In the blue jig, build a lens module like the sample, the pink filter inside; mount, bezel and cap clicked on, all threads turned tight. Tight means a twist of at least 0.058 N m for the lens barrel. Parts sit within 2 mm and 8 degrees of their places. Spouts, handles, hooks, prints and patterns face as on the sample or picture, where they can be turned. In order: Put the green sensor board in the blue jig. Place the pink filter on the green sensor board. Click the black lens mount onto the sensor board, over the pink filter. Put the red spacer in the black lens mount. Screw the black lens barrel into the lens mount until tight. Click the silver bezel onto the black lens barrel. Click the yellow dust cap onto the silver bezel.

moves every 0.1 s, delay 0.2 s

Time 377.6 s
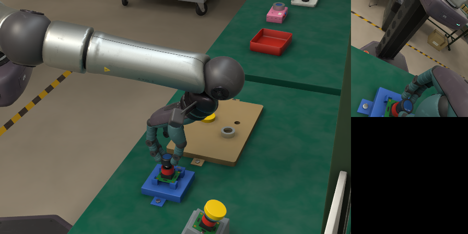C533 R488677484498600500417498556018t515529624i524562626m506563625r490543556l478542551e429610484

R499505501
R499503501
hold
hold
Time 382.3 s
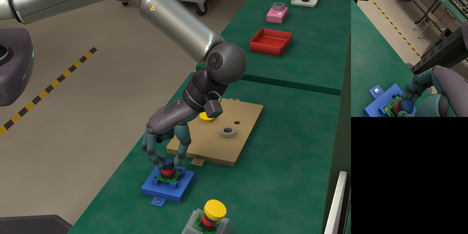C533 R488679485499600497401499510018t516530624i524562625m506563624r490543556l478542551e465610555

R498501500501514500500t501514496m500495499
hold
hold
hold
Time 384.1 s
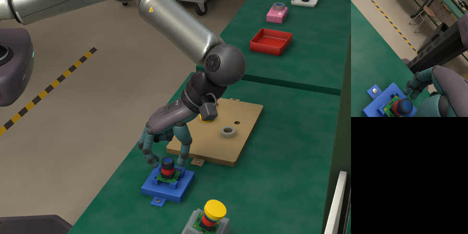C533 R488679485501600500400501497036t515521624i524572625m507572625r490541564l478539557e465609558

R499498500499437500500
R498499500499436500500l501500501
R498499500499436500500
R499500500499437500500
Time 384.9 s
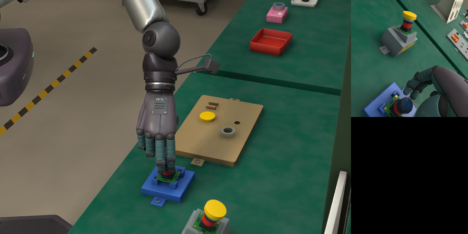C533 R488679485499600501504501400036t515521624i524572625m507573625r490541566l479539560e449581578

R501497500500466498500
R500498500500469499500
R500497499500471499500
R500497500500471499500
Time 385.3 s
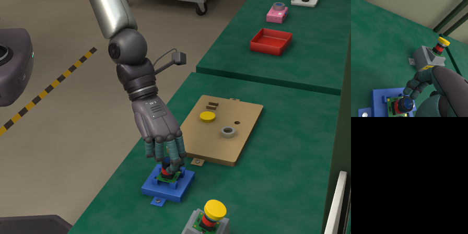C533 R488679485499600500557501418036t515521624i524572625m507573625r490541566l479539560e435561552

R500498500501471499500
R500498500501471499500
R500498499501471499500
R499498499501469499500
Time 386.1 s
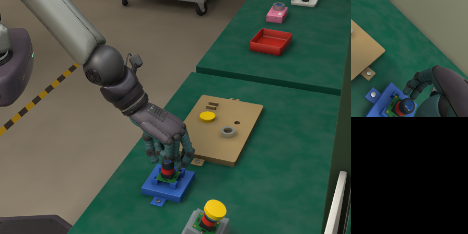C533 R488679485499600499598501480036t515521624i524572625m507573625r490541566l479539560e404561503

R499498498501441499500e476566444
R498498498501438499500
R498499500501437500500
R499500501501437500500
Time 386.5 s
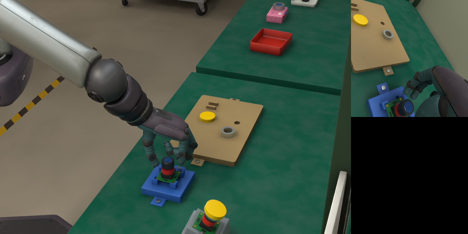C533 R488678485499600499592501538036t515521624i524572625m507573625r490541566l479539560e391579482

R499501501501437501500
R499501501500436501500
R499501502500436501500
R499500502500436502500e557523520
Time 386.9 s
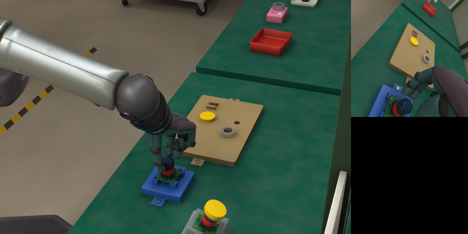C533 R488678484501600499538500593036t515521624i524572625m507573625r490541566l479539560e399598474

R498500502500437502500
R498500502499437502500
R499499502499447502500
R499499502499461502500
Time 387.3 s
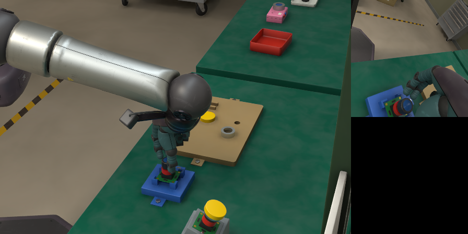C533 R488678484502600500460500592036t515521624i524572625m507573625r490541566l479539560e419606479

R499499501499477501500
hold
hold
hold
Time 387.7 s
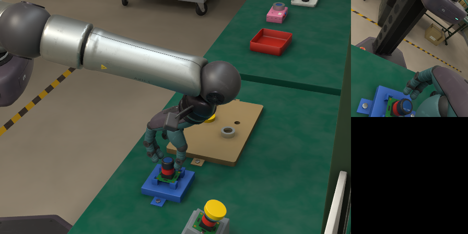C533 R488678485500600500419500559036t515521624i524572625m507573625r490541566l479539560e429606485

Rt500502500i500498500m500498500
R499499501t500505500i500496500m500496500
Ri500496500m500496500
Rt500504500i500496500m500496500
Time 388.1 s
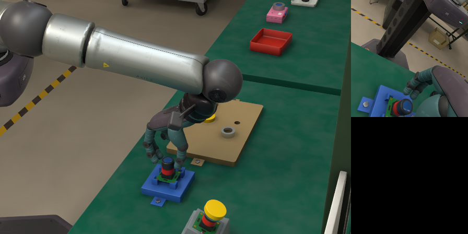C533 R488678485500600500417500556034t515522624i524571625m506572625r490541566l479539560e429606485

Rt500504500i500496500m500496500
Rt500504500i500496500m500496500
Rt500504500i500496500m500496500
Rt500499500i500496500m500496500
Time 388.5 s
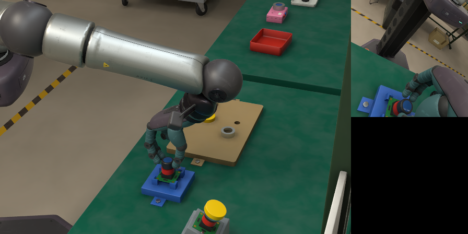C533 R488678485500600500417500556024t515527624i524566625m506566625r490541566l479539560e429606485

Ri500495500m500496500
Rt500503499i499500500m499500500
Rt500510498i499499499m500499499r500500499l500500499
Rt501516496i499497498m500497498r500500497l500500497
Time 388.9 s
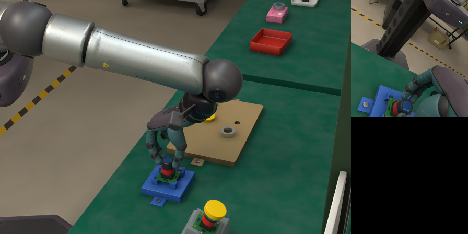C533 R488678485500600500417500556021t515526625i524562626m506562625r490541566l479539560e429606485

Rt501516496i499494498m500494498
R499501501t501514496i499493498r500500497e501506498
R498502502r500500497l501501498e500505498
R498503502500505500500m500494497l501501498
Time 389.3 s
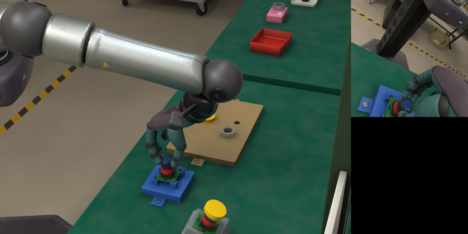C533 R488678485500600500417500557018t516530624i524563625m506564625r490540563l479539557e429606485

R498502502500513500500r500500497l501501498
R499502502500529500500m500495498r500500497l500500498
R499502502500546500500
R498502501501558500500r500501497l500500498
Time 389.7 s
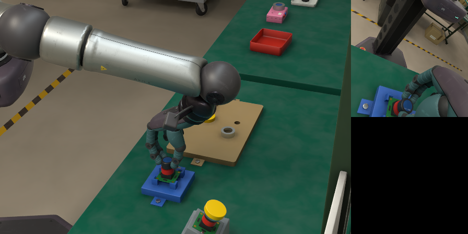C533 R488679485500600499424501564018t515529624i524562625m506562624r490541560l479540555e428607484

R498501501501562500500e452494474
R498501501501564499500
R499501502501564499500i499495499r499501499l500501499
R499501502501564499500
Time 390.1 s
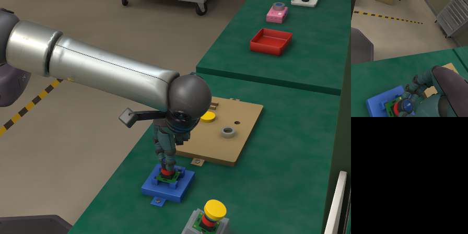C533 R488679485500600499482501598018t515529624i524562625m506563624r490541557l479540552e417605478

R499501502501564500500
R499501501501564500500r500501499l500501499
R498501502500564499500
R498502502500564499500
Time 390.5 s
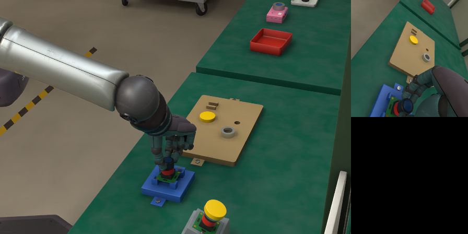C533 R488679485499600499558501582018t515529624i523562625m506563624r490542557l478541552e397596474

R498502502500564499500
R498502502500557499500
R498502501500548500500
R498502501500541500500
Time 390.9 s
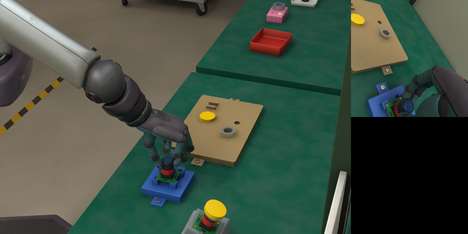C533 R488679485499600500599501517018t514530624i523562625m506563625r490543556l478542551e392576485

R498502501500537500500
R498502501499534500500t504514496
R498502501499531500500
R498502501499530500500
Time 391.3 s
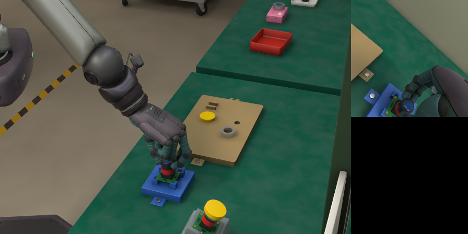C533 R488679485500600501594500467018t514530624i523562625m506564625r490543556l478542551e407560507

R498502501500529500500
R498502501500529501500
R498502501500530501500
R498502501499530501500
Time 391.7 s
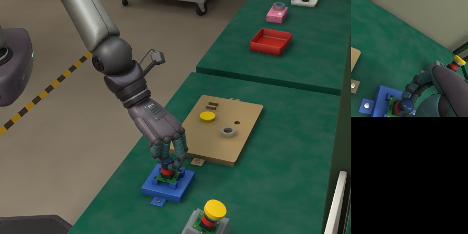C533 R488679485501600500576500435018t515531624i524563625m506564625r490543556l478542551e423556530

R499502501499531500500t502512497i499493498e536532578
R498502501500537501500
R498502500500547501500
R499501501499556501500
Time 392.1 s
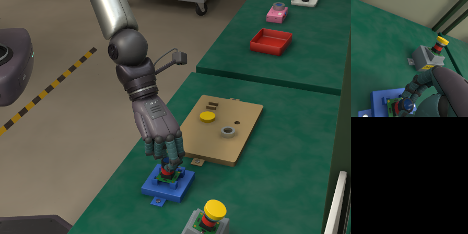C533 R488679485500600501546500411018t516531624i524563625m506564625r490543556l478542551e438563557

R500501501499561500500e533581553
R499501501499563500500
R499501501500564500500
R499501501500564501500
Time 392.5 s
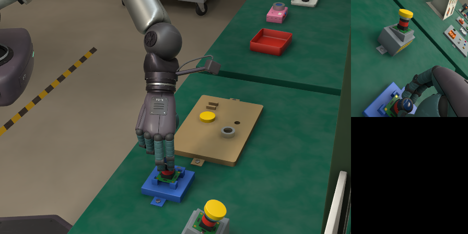C533 R488679485501600501480501402018t517530624i524563625m507563625r490543556l478542551e451587583

R499501500500564501500t499513497
R499501500501564501500
R498501500501564500500
R498501501501564500500
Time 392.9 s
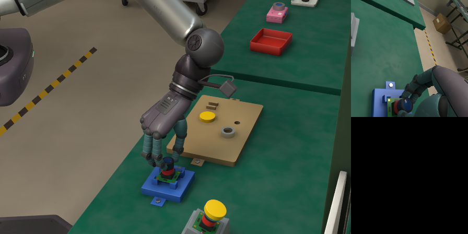C533 R488679485501600499416500446018t517530624i524563625m507563625r490543556l478542551e461605576

R498501501501564500500e508513439
R498501501501556500500
R498501501502542501500
R498501501502526500500
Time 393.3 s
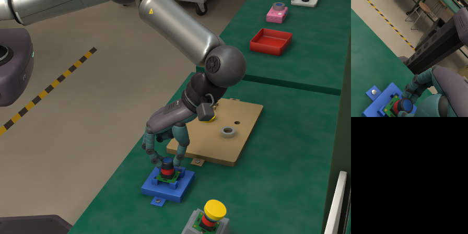C533 R488679485501600499402501522018t516530625i524563625m506563625r490543556l478542551e465610555

R498501501501513500500
hold
hold
hold
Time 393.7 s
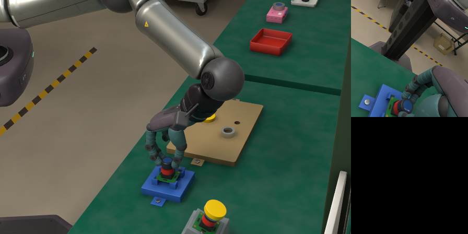C533 R488679485500600499414500550018t515529625i524562625m506563624r490543556l478542551e465611545

R499500501t501511497i499496499m500497499
R499499501t500504499i500499500m500499500
Rt500499500i500501500m500501500
Rt500497500i500503500m500503500
Rt500495500i500505500m500505500
R499499501500499500500t500492500i500509500m500508500r500500503l501498502
R499498500500492500500t500494499i500507500r500499504l500499503
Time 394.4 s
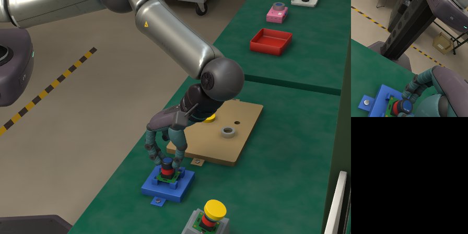C533 R488679485500600500414500551023t515527625i524564625m507565625r490543556l478542551e465611544

R499498500500482500500t500497499r500498507l500499504
R499499500500466500500t500501500r500499504l500499503
R500499501500451500500t500501500r500500504l501498504e499500545
R500499501500441500500r500500502
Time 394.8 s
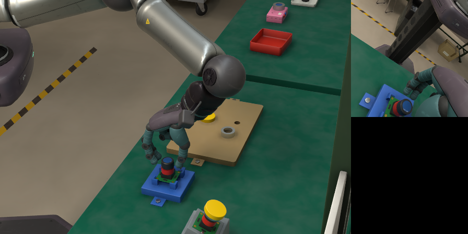C533 R488679485500600500408500538036t515521624i524572625m507572625r490541561l478541554e465611546

R499499501499437500500r500500502l501499503
R499499500499436500500r500500502
R499498500499436500500r500500502e480480558
R499498500499437501500r500499501l500500501
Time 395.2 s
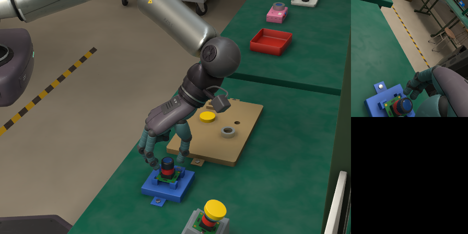C533 R488679485501600500405501468036t515522624i524572625m507572625r490541564l479539558e464609564

R499498500499437500500r500499501
R499499500499437500500
R498500500499437500500
R498500500499438500500
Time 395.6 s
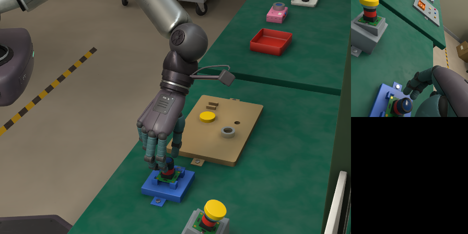C533 R488678485500600501456501410036t515521624i524572625m507572625r490540566l479539559e457599582

R498501499499440499500
R499499499499449499500
R500497500499459498500
R500497500500466499500
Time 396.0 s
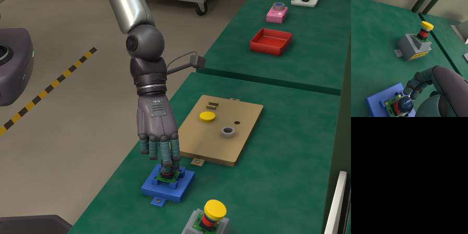C533 R488679485499600501530501405036t515521624i524572625m507572625r490540566l479539559e446575573

R500498500500469499500
R500498499500470499500
R500497500500471498500
R500497500501472499500
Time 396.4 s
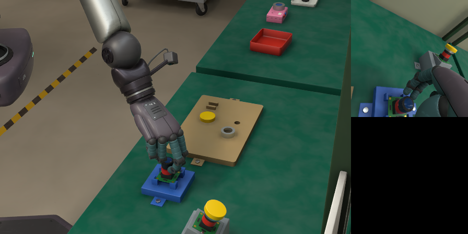C533 R488679485498600500568501427036t515521624i524572625m507572625r490540566l479539559e432559546

R500497500501472499500
R500498499501471499500
R499499499501468499500
R499498499501466499500e452527430
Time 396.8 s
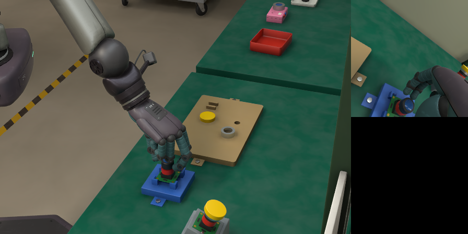C533 R488679485499600499590501456036t515521624i524572625m507572625r490540566l479539559e417556522

R499498499501464499500
R500498500501457499500
R499498499501447500500e465558437
R499498498501441500500
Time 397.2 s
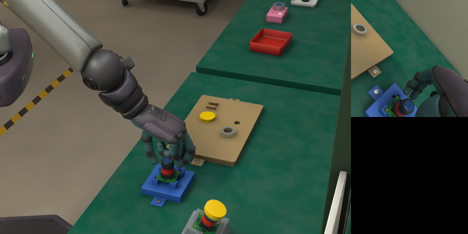C533 R488679485499600499600501498036t515521624i524572625m507572625r490540566l479539559e400564498

R499499498502438500500
R499500500502437500500
R498500500501437500500
R498500501501437500500
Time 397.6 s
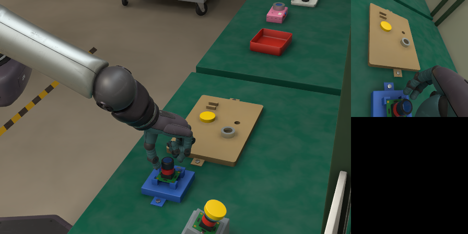C533 R488678485500600499576501565036t515521624i524572625m507572625r490540566l479539559e391585479

R498500502500437501500
R499500502500436501500
R499500502500436501500
R499500502500437502500
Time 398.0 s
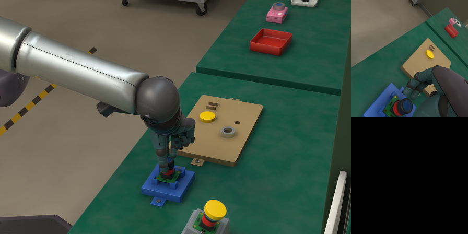C533 R488678485501600499507501600036t515521624i524572625m507572625r490540566l479539559e405600475

R499500502499438502500
R499499502499448502500
R499499502499462502500
R499499501500479501500e512503508
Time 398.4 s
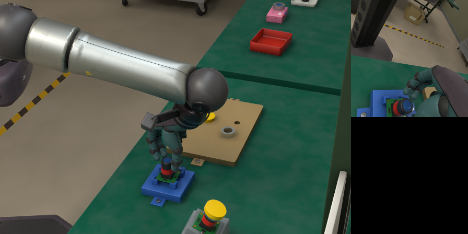C533 R488679485501600500435501576036t515521624i524572625m507572625r490540566l479539559e423606482

hold
hold
hold
R499499501499500500500
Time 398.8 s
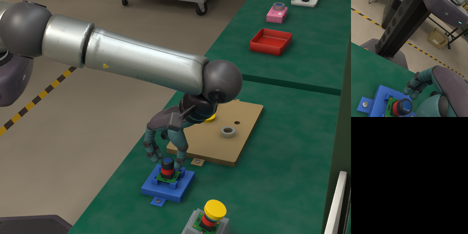C533 R488679485500600501418500557036t515521624i524572625m507572625r490540566l479539559e429606485

hold
Rt500503500i500497500m500497500
Rt500504500i500495500m500496500
Rt500504500
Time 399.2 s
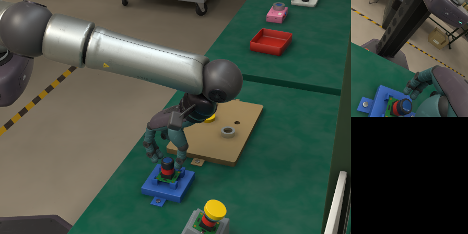C533 R488678485500600500418500557036t515521624i524572625m507572625r490540566l479539559e429606485

Rt500504500i500495500m500496500
Rt500503500i500495500m500496500
Rt500503500i500495500m500496500
Rt500504500i500495500m500496500
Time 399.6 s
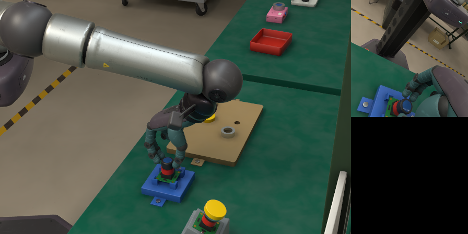C533 R488678485500600500418500557025t515526624i524566625m507567625r490540566l479539559e429606485

Rt500499500i500495500m500496500
Ri499500500m500496500
Rt500503499i499498499m499500500
Rt500511498i499497499m500499499r500500498l500501499
Rt501513497i500495498m500498498r500500497l501500497
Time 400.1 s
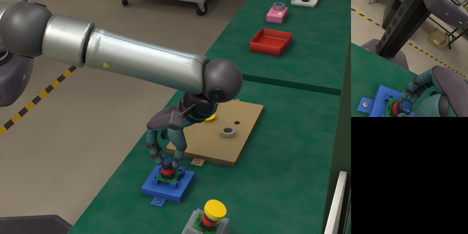C533 R488678485500600500418500557021t515526624i524562626m507562625r490540566l479539559e429606485

hold
R498501501t501510498i499494499m500496499r500500497l501501497
R498503501i499494499r500500497l501500497
R498503501500506500500
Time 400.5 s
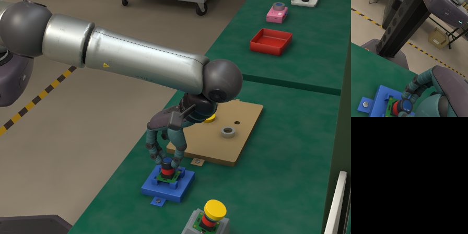C533 R488678485500600500418500557019t515529624i524562625m506563625r490540564l479539557e429606485

R499503501500514500500t501512497i499494498r500500497l500500498
R499503501500531500500t501513497i499494498m500496499l500500498
R499503501500547500500t502515496i499493498m499495498r500501497
R498502501500558500500l500501498e460496476
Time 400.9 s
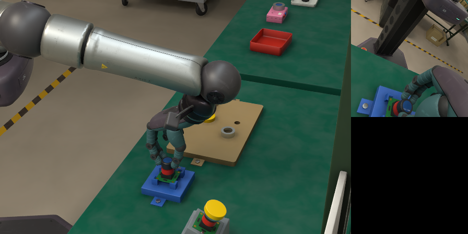C533 R488679485500600500422500562018t515528624i524561625m506562625r490540561l479539554e428606485

R499502500501563500500
R499502500501564499500r499501498
R499502501501564499500
R498502501501564499500r499501499l500501499
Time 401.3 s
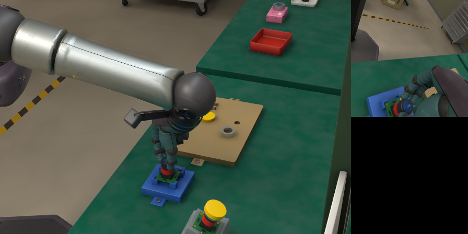C533 R488679485500600499474501597018t515529624i524561625m506562624r491541558l479540552e416605478

R498502501501564500500e449468497
R498502501501564500500
R498502501500564499500r500502499l500501500
R498502501500564499500
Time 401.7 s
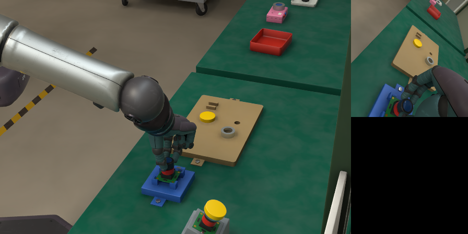C533 R488679485500600499551501586018t514529624i524561625m506562624r490541556l478541551e397595475

R498503502500563500500
R498503501500557500500
R498502501500549499500
R497502501500542499500
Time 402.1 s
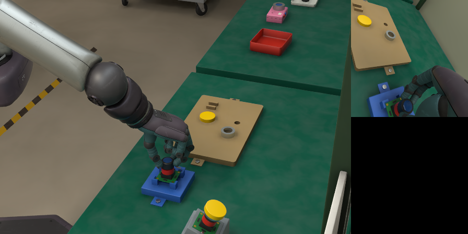C533 R488679485499600500597501524018t514529624i524561625m506562624r490543556l478542551e393575485

R497502501499538500500
R498502501499534500500t504513496i498492497
R498502501499531500500
R498502501500529500500
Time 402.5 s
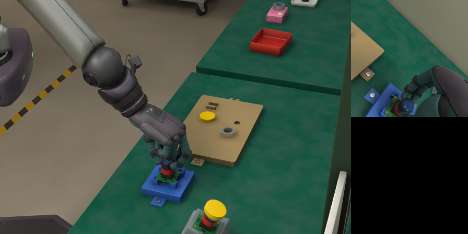C533 R488679485500600501595500469017t514530624i524562626m505563625r490543556l478542551e408559508

R498502501500528501500
R498502501500529501500
R498502501499529501500
R498502501499529500500
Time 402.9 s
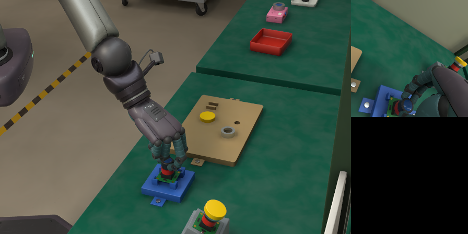C533 R488679485500600501577500437017t515530624i524562625m505563624r490543556l478542551e424556531

R498502501499529500500
R498502501500534500500e535547580
R498502501500542501500
R499501501500550501500e534579575
